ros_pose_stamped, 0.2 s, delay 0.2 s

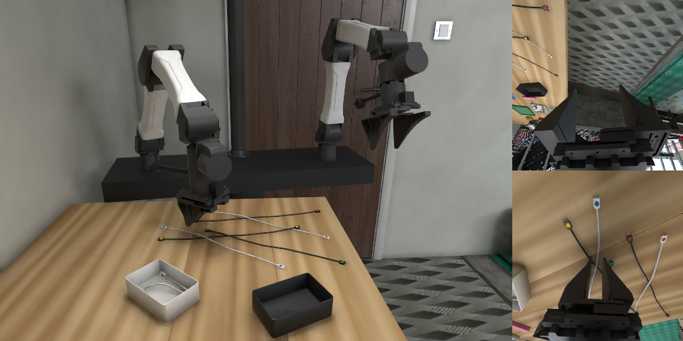R 410 -173 841, 0 1 -100, -77 64 0, 19. L 398 320 1001, 37 2 -93, -23 97 -7, 75. Camera 1192 -143 1249, -93 16 -34, 17 99 0
right_pose: {position: {x: 0.4104, y: -0.1732, z: 0.8410}, orientation: {x: -0.426, y: 0.905, z: 0.004, w: 0.002}}
right_gripper: {position: 0.0190}
left_pose: {position: {x: 0.3981, y: 0.3196, z: 1.0015}, orientation: {x: -0.123, y: 0.974, z: -0.015, w: 0.188}}
left_gripper: {position: 0.0750}

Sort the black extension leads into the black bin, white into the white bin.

right_pose: {position: {x: 0.4086, y: -0.1708, z: 0.8175}, orientation: {x: -0.435, y: 0.900, z: 0.002, w: 0.004}}
right_gripper: {position: 0.0189}
left_pose: {position: {x: 0.3981, y: 0.3196, z: 1.0014}, orientation: {x: -0.123, y: 0.975, z: -0.015, w: 0.187}}
